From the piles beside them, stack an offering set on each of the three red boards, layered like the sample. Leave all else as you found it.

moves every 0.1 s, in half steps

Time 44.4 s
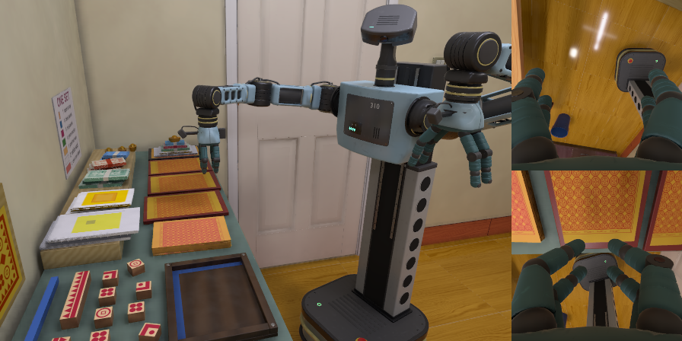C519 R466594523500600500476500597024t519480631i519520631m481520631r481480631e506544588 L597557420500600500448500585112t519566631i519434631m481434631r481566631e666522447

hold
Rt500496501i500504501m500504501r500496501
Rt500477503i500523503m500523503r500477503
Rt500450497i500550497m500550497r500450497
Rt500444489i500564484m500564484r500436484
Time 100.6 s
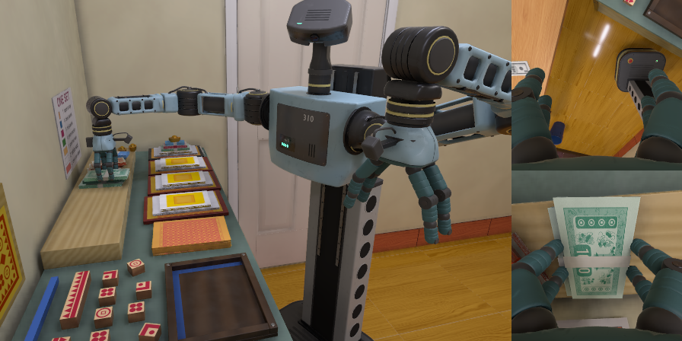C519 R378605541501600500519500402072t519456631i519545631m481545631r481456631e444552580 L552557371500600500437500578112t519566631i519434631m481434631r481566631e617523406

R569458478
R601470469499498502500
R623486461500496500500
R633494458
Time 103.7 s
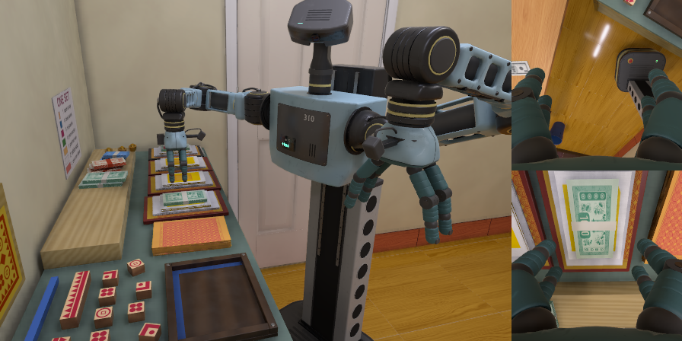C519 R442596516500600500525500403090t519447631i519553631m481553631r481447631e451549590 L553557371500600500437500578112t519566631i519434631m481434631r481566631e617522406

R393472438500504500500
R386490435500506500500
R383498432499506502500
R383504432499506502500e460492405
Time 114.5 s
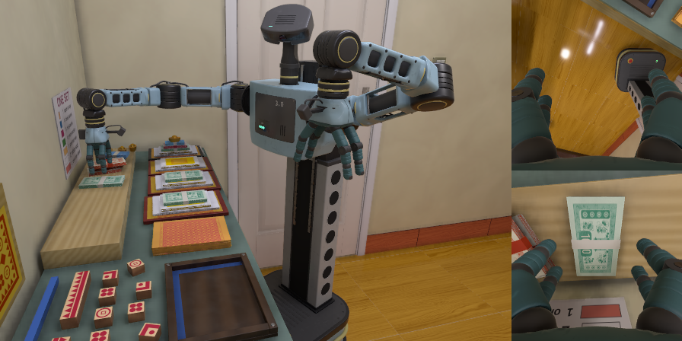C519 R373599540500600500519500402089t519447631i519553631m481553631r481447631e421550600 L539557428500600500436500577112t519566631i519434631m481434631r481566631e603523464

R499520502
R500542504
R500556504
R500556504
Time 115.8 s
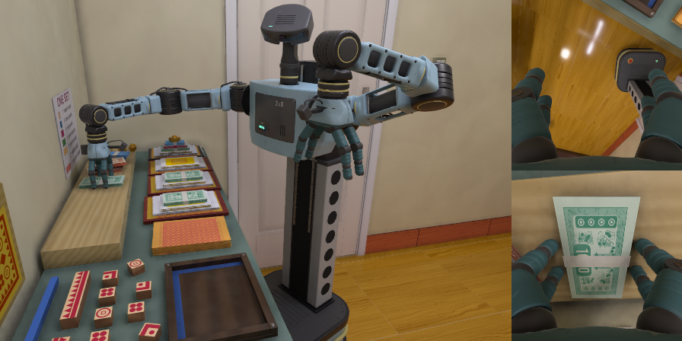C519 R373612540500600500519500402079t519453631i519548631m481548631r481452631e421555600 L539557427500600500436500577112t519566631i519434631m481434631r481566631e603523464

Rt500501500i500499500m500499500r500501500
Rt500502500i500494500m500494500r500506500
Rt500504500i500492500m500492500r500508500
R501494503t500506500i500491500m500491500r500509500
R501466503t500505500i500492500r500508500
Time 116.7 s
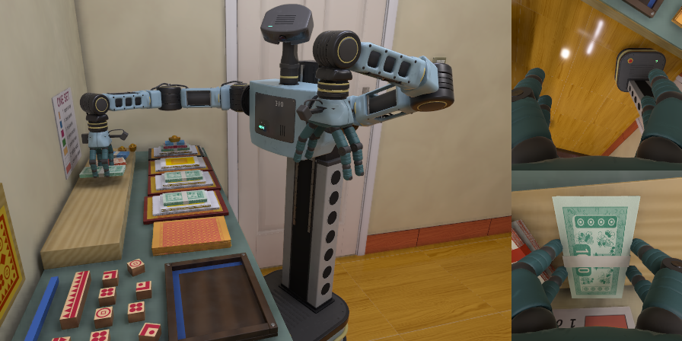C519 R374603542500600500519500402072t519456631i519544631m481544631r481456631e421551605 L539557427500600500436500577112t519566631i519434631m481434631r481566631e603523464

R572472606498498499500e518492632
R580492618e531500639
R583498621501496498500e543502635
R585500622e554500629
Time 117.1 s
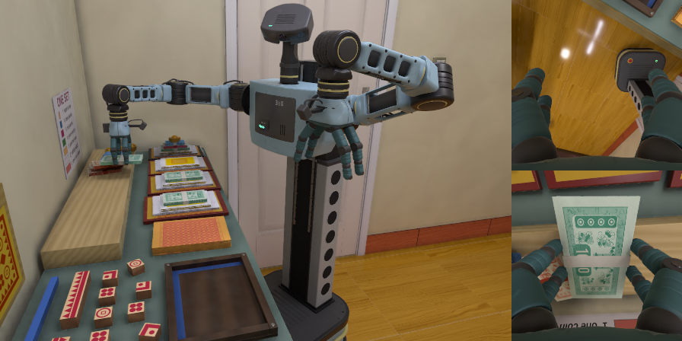C519 R387598561498600499520499402072t519456631i519544631m481544631r481456631e425550628 L539557428500600500436500577112t519566631i519434631m481434631r481566631e603523463

R586502620501496496500
R586502620501496496500
R587502621501496496500
R585502622501496498500
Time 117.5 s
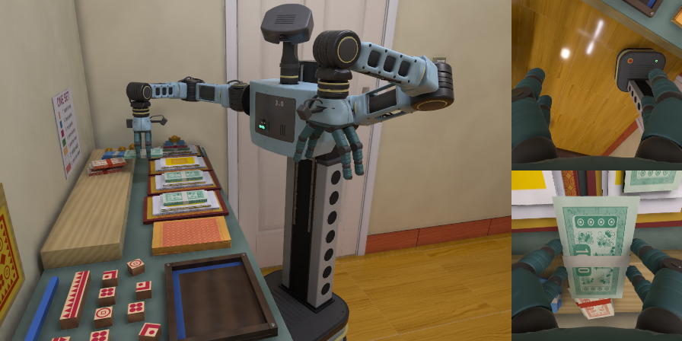C519 R400598581499600499523500403072t519456631i519544631m481544631r481456631e437550648 L539557428500600500436500577112t519566631i519434631m481434631r481566631e603523463

R586508620501496498500
R583524617e617498590
R580540612501498496500
R574556605501498496500
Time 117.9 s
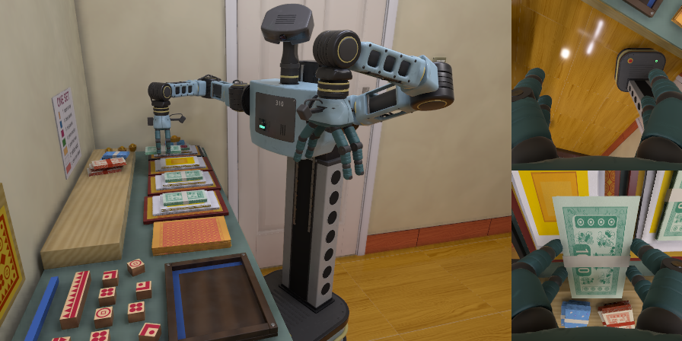C519 R414601600499600499524500403072t519456631i519544631m481544631r481456631e456549664 L539557428500600500436500577112t519566631i519434631m481434631r481566631e603523463

R568566594
R553568573501498498500
R538562550
R521546528e531498508
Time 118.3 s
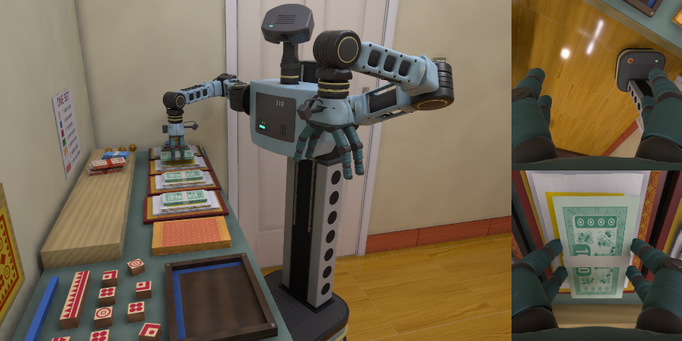C519 R423612613500600499525500403072t519456631i519544631m481544631r481456631e472547671 L539557428500600500436500577112t519566631i519434631m481434631r481566631e603522463

R510530513e510502502
R503516503e500506500
hold
R502502501
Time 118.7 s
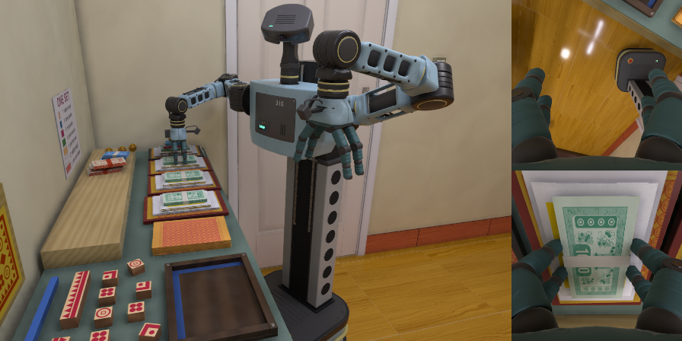C519 R424616614500600500526500403072t519456631i519544631m481544631r481456631e474548671 L539557428500600500436500577112t519566631i519434631m481434631r481566631e603523463

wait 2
R501502503t500502500i500496500m500496500r500504500
Rt500501500i500501500m500500501r500499500
Rt500498500i500502500m500502500r500498500
R500496500t500496500i500504500m500504500r500496500
R500464500t500493500i500506500m500506500r500494500
R496428499t500495500i500505500r500495500
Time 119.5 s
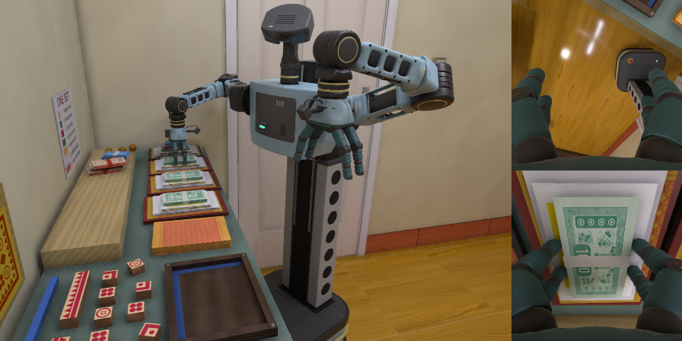C519 R424615615500600500526500403080t519452631i519548631m481548632r481452631e474548671 L539557428500600500436500577112t519566631i519434631m481434631r481566631e603523463

R485398490
R468392477500498500500
R441414455500494500500m500500499
R416444436500490500500
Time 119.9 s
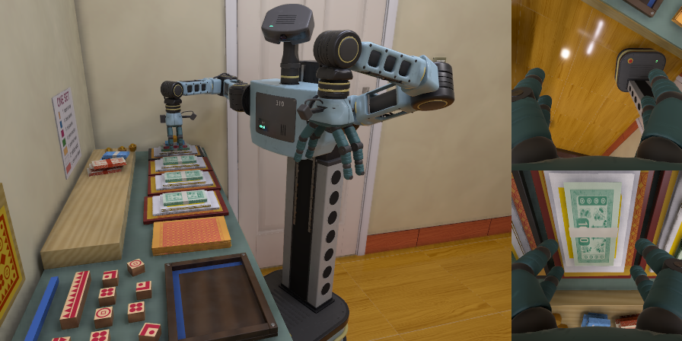C519 R421601612500600500526500403086t519449631i519551631m481551632r481449631e469548670 L539557428500600500436500577112t519566631i519434631m481434631r481566631e603523463

R399474423500488500500
R393490418500486500500
R393498418499484502500
R393500417499484502500
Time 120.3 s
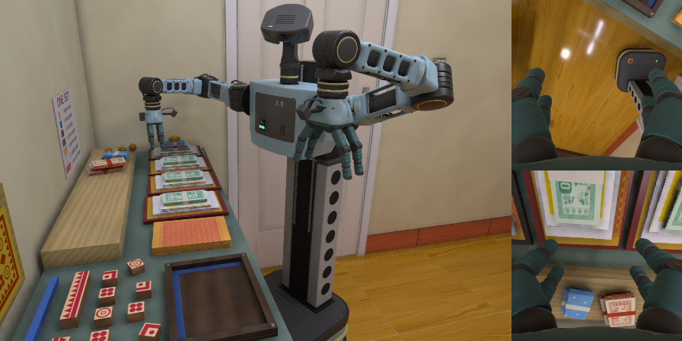C519 R402596599501600500534500406086t519449631i519551631m481551631r481449631e448549659 L539557428500600500436500577112t519566631i519434631m481434631r481566631e603523463

R391500416499484502500
R391500416499484502500e411508400
R391504418499486502500e419506395
R393508418499486504500e430502390
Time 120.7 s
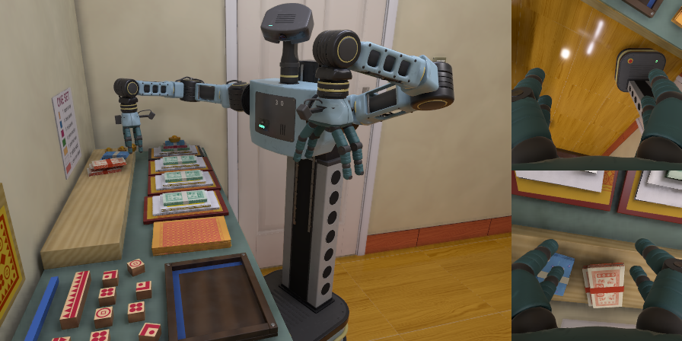C519 R384596585502600500542499409086t519449631i519551631m481551631r481449631e433550643 L539557428500600500436500577112t519566631i519434631m481434631r481566631e603522463

R399514423500488504500e440504390
R409516431500490504500
R437514453
R467508476
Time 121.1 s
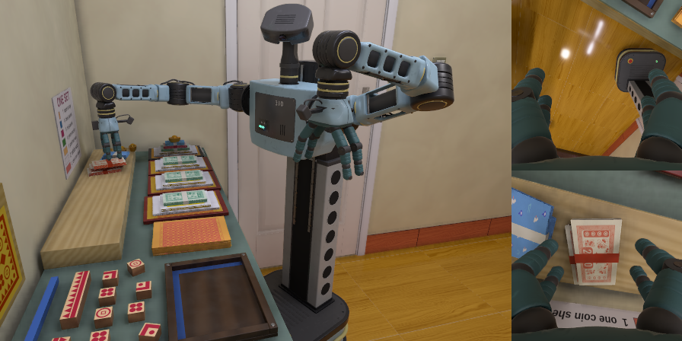C519 R370598574502600500547499412086t519449631i519551631m481551631r481449631e424551625 L539557427500600500436500577112t519566631i519434631m481434631r481566631e603523464

hold
hold
hold
hold
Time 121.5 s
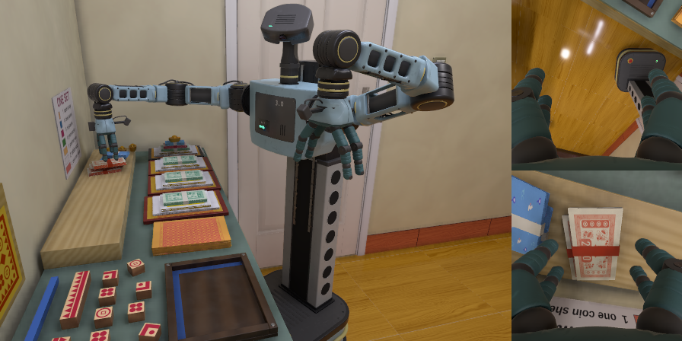C519 R367599572500600500548500412086t519449631i519551631m481551631r481449631e424551624 L539557428500600500436500577112t519566631i519434631m481434631r481566631e603523464

R501516503t500502500i500498500m500496500r500502500
R500530504t500505501i500492501m500491501r500508501
R502538505t500501500i500498500m500497500r500502500
R503534503t500505500i500493500m500493500r500507500
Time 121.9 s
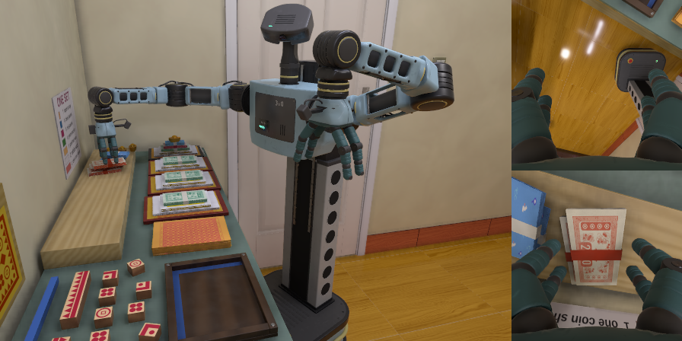C519 R367603572500600500548500412078t519452632i519547632m481545631r481453632e424552624 L539557428500600500436500577112t519566631i519434631m481434631r481566631e603523464

R501522503t500500499i500499500m500499500r500501500
R502512501t500505500i500493500m500494500r500507500
Rt500499500i500502500m500504500r500498500
R502500501r500497499
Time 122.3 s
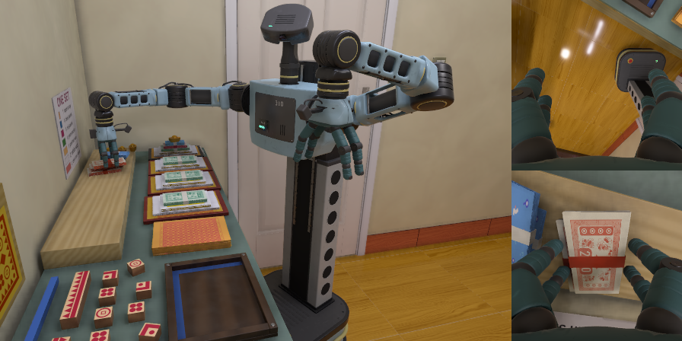C519 R367606572500600500548500412072t519455631i519543632m481542631r481457632e424553624 L539557428500600500436500577112t519566631i519434631m481434631r481566631e603523464

hold
hold
Rt500511500i500490500m500489500r500511500
R500498500
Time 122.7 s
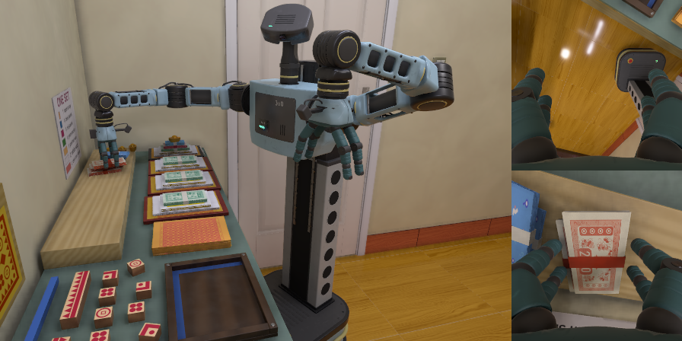C519 R367606573500600500548500412077t519453631i519546632m481547631r481453631e424553624 L539557428500600500436500577112t519566631i519434631m481434631r481566631e603523464

Rt500505500i500495500m500495500r500505500
Rt500502499i500496499m500495499r500506499
Rt500504499i500493499m500492499r500509499
R502494501
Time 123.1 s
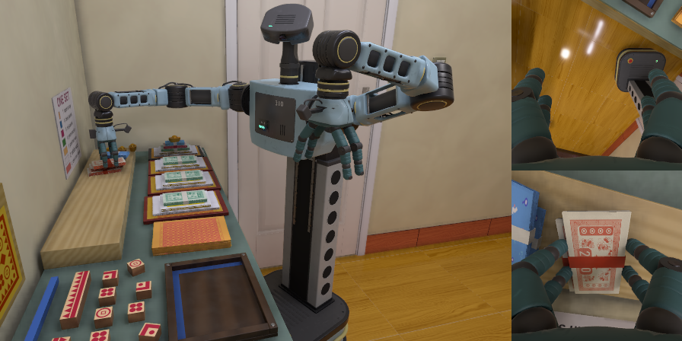C519 R367606572500600500548500412061t519461631i519539631m481539631r481462631e424553624 L539557428500600500436500577112t519566631i519434631m481434631r481566631e603523464

R508472497t500506499i500492499m500491499r500509499
R520450488t500505500
R551448469500502500500
R583462447500506500500
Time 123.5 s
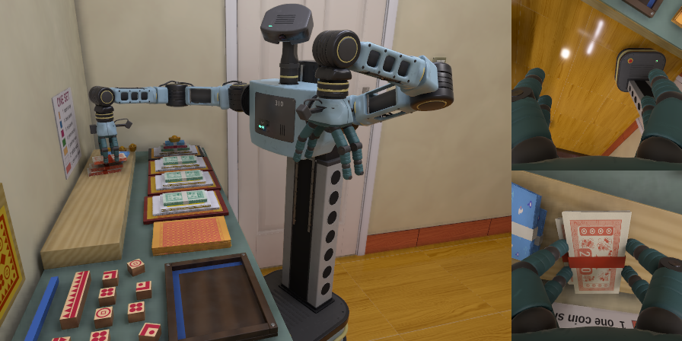C519 R370600570500600500547500412060t519462631i519538631m481538631r481462631e424552625 L539557428500600500436500577112t519566631i519434631m481434631r481566631e603523464

R605480430500508500500e501494507
R617492424500508500500e500496500
R620498421498510499500e497496492
R622500421499510497500
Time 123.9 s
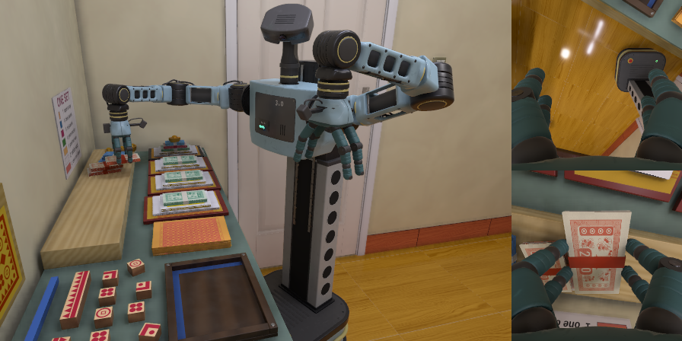C519 R387598558499600500543501410060t519462631i519538631m481538631r481462631e424551626 L539557428500600500436500577112t519566631i519434631m481434631r481566631e603523464

R622500420499512497500
R622500420499512497500
R622500421499512497500
R622500421499512497500
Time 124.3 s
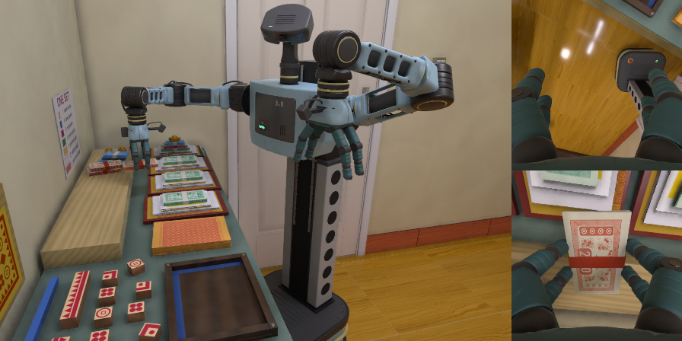C519 R407598545499600500537500407060t519462631i519538631m481538631r481462631e423552620 L539557427500600500436500577112t519566631i519434631m481434631r481566631e603523464

R622502421499512497500
R622504421498512499500e491502421
R620512421498510499500e494500413
R617522422498510499500
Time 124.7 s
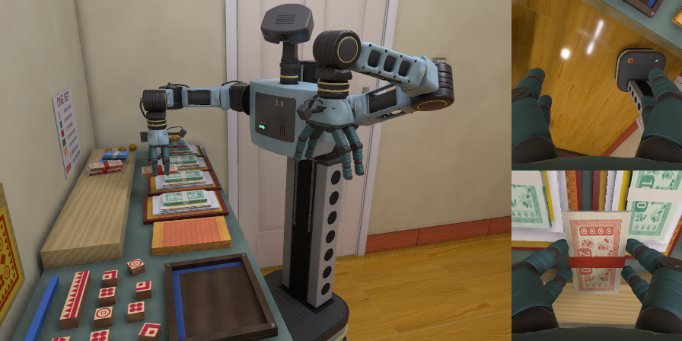C519 R427599532499600500530500405060t519462631i519538631m481538631r481462631e421552608 L539557427500600500436500577112t519566631i519434631m481434631r481566631e603523464

R610540430501508498500
R598554438499506497500
R575562452499504497500
R551560469
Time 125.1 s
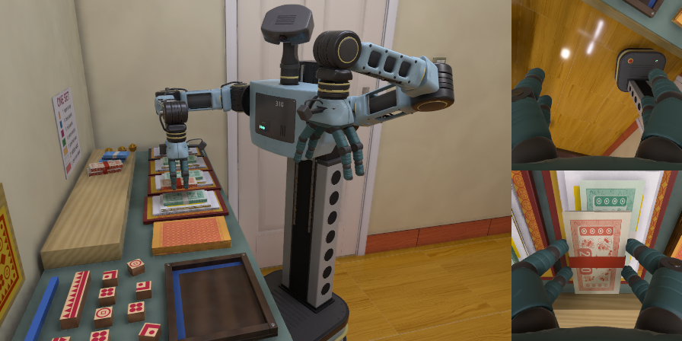C519 R442605522500600501527501404060t519462631i519538631m481538631r481462631e422556594 L539557427500600500436500577112t519566631i519434631m481434631r481566631e603523464

R528546483498502499500
R513532494
hold
hold
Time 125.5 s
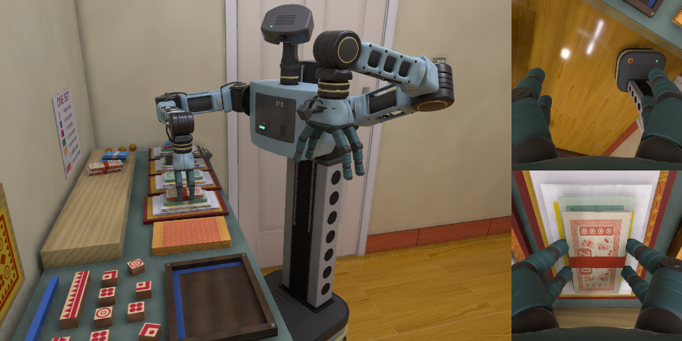C519 R447613518500600500526500403060t519462631i519538631m481538631r481462631e422559591 L539557427500600500436500577112t519566631i519434631m481434631r481566631e603523464

hold
hold
R500500504t500504500i500494500m500493500r500507500
R500502504t500501500i500498500m500498500r500502500
Rt500499500i500501500m500501500r500499500
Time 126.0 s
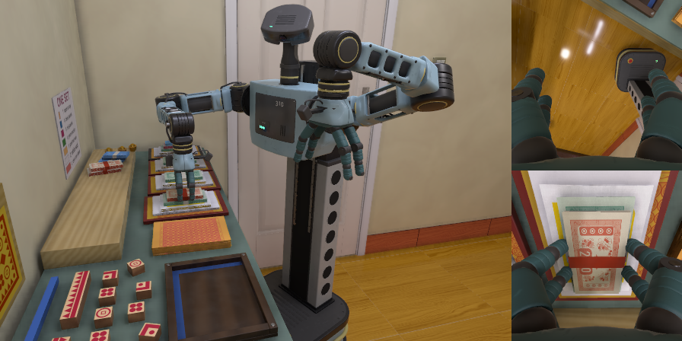C519 R447613519500600500526500403061t519462631i519539631m481539631r481462631e422559591 L539557427500600500436500577112t519566631i519434631m481434631r481566631e603523464

R499494502t500497500i500503500m500503500r500497500
R499462504t500495500i500505500m500505500r500495500
R493426506t500491500i500508500m500509500r500491500
R473404519500498500500t500493500i500506500m500506500r500493500
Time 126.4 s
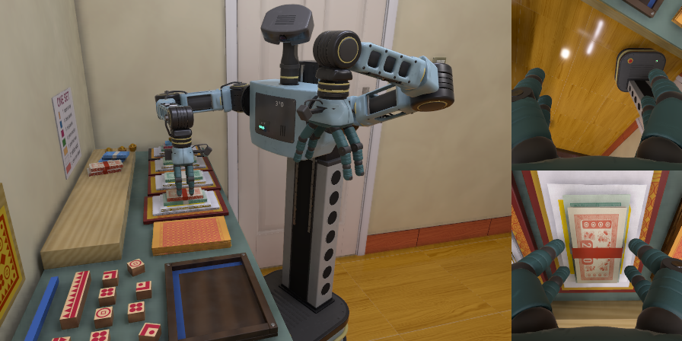C519 R446608519500600500526500403071t519457631i519543631m481543631r481457631e422557591 L539557427500600500436500577112t519566631i519434631m481434631r481566631e603523464

R448404538t500496500r500496500
R421432559500494500500e491464565
R401462570500494500500
R389486579500492500500
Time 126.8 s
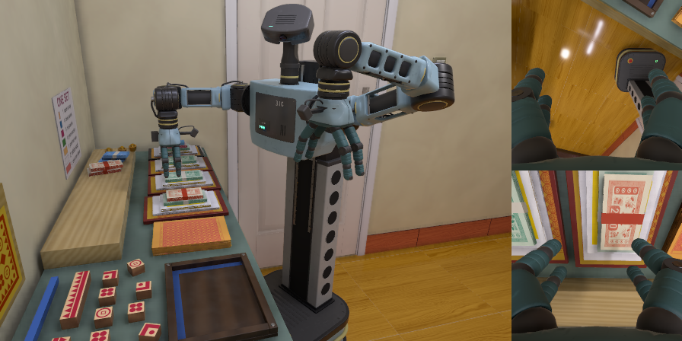C519 R433596528500600499529499404078t519453631i519547631m481547631r481453631e421551601 L539557427500600500436500577112t519566631i519434631m481434631r481566631e603523464

R384496581500490500500
R384500581502490501500
R384500581502490501500
R384500581501488503500
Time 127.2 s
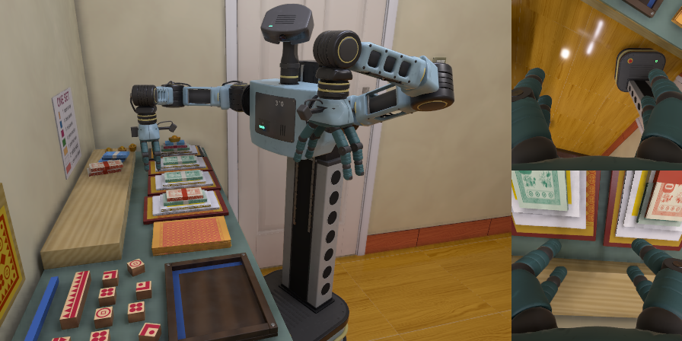C519 R414596540501600500534499406078t519453631i519547631m481547631r481453631e422552615 L539557427500600500436500577112t519566631i519434631m481434631r481566631e603523464

R382500580501488503500
R382502580501488503500
R384502581502488501500
R384502581502490501500e505492526
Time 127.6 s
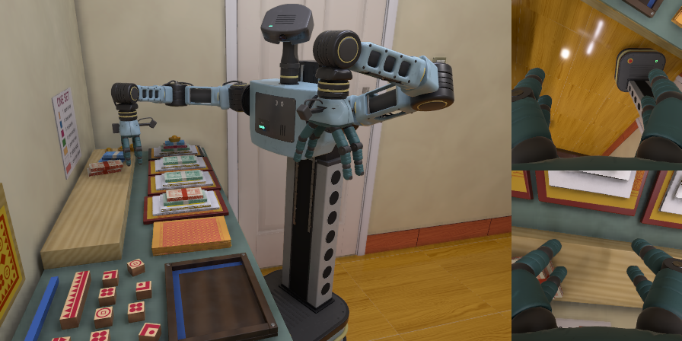C519 R394596553501600500541499409078t519453631i519547631m481547631r481453631e423552623 L539557428500600500436500577112t519566631i519434631m481434631r481566631e603523464

R384502581501490503500
R384502581501490503500
R385506579501490503500
R391514575
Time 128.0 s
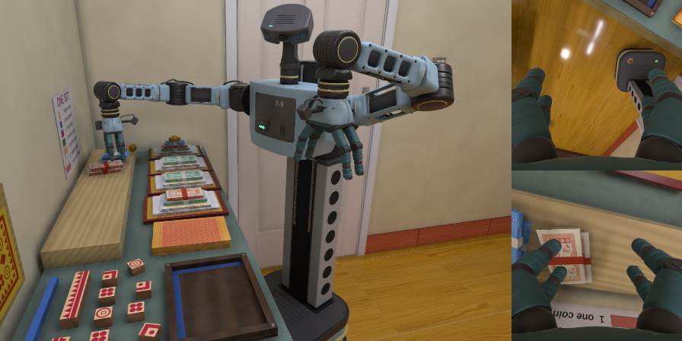C519 R375596566501600500546499411078t519453631i519547631m481547631r481453631e424551625 L539557428500600500436500577112t519566631i519434631m481434631r481566631e603523464

R402520567501494503500
R434516547
R464508525
hold
